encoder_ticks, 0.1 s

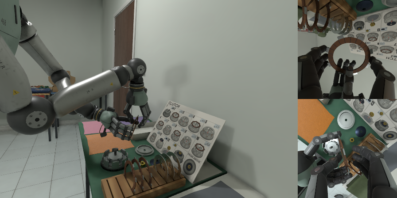R joints 18 -5 -18 98 17 -110 48, 556 -75 229, 12 13 -99, 71 -70 0, 26, tips 0 -23 145, 23 21 147, 0 21 147, -23 21 146. L joints 35 29 -94 98 37 -23 -51, 539 -65 197, 78 -57 -26, 60 80 3, 104, tips 0 66 145, 23 -59 146, 0 -56 147, -23 -59 147. Torso joints 925. Base. Camera 296 -658 458, 46 86 -19, 89 -46 7
2258,1987,1840,3169,2238,802,2596,26,0,-23,145,23,21,147,0,21,147,-23,21,146,2441,2380,973,3158,2469,1786,1469,104,0,66,145,23,-59,146,0,-56,147,-23,-59,147,925,0,0,2048

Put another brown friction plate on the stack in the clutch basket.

2262,1988,1840,3174,2237,793,2597,26,0,-23,144,23,21,146,0,21,146,-23,21,146,2434,2378,972,3141,2473,1801,1472,89,0,60,146,23,-55,147,0,-53,147,-23,-57,147,925,0,0,2048
